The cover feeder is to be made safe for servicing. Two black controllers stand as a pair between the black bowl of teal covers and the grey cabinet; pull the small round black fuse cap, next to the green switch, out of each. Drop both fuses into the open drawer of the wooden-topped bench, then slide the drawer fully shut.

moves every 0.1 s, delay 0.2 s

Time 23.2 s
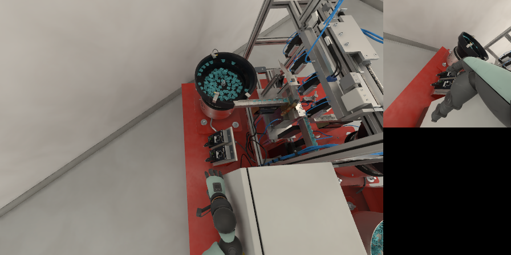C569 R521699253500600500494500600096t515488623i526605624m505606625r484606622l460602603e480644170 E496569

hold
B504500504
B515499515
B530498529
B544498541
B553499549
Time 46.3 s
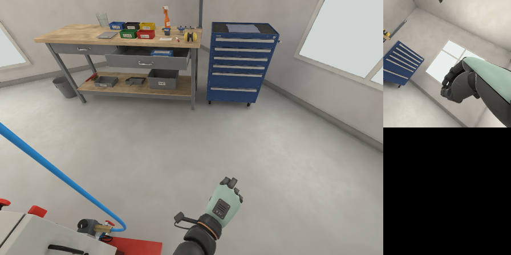C546 R531627305546565561540424551006t515536624i521558625m505556625r488543555l472541550e455655201 E557546

B527531511
B529534512
B531537513
B533539514
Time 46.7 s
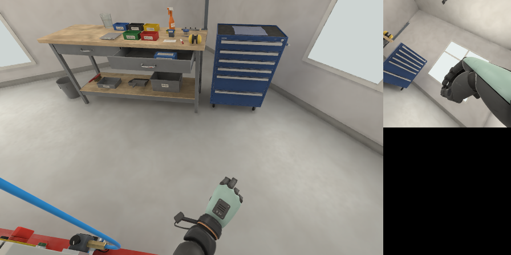C546 R531627305546565561540424551006t515536624i521558625m505556625r488543555l472541550e455655201 E557546

B535540515
B537541515
B540543516
B542545517
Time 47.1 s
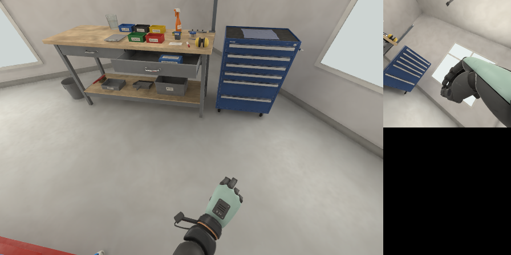C546 R531627305546565561540424551006t515536624i521558625m505556625r488543555l472541550e455655201 E557546

B543546517
B544547517
B546548518
B547550519
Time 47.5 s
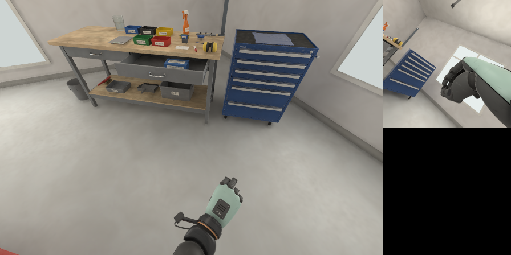C546 R531627305546565561540424551006t515536624i521558625m505556625r488543555l472541550e455655201 E557546

B548551519
B548552519
B549553519
B550553520
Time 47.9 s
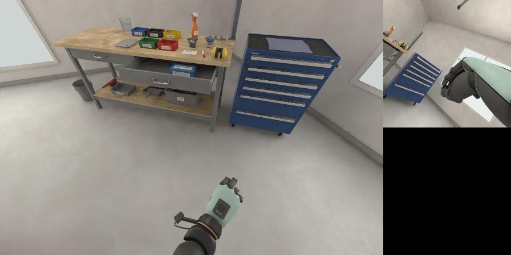C546 R531627305546565561540424551006t515536624i521558625m505556625r488543555l472541550e455655201 E557546

B551554520
B551554520
B551554520
B550554520
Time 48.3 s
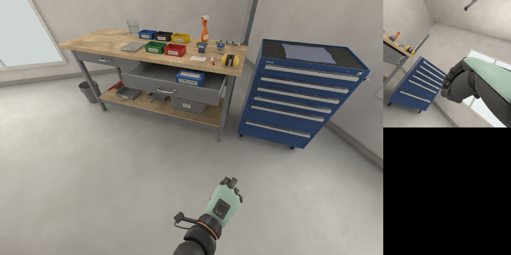C546 R531627305546565561540424551006t515536624i521558625m505556625r488543555l472541550e455655201 E557546

B550555520
B551554520
B551554520
B550553520
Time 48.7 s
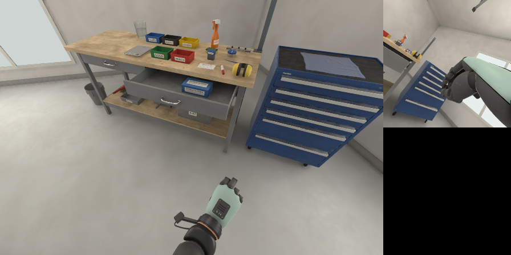C546 R531627305546565561540424551006t515536624i521558625m505556625r488543555l472541550e455655201 E557546

B549552520
B548551519
B547551519
B546550518
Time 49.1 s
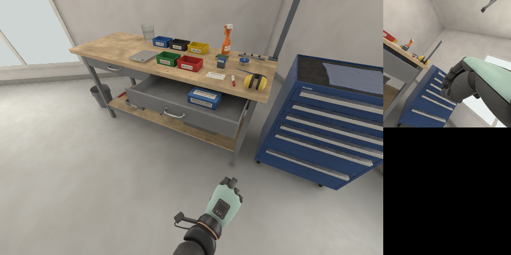C546 R531627305546565561540424551006t515536624i521558625m505556625r488543555l472541550e455655201 E557546

B545548518
B544547517
B543545517
B541543516
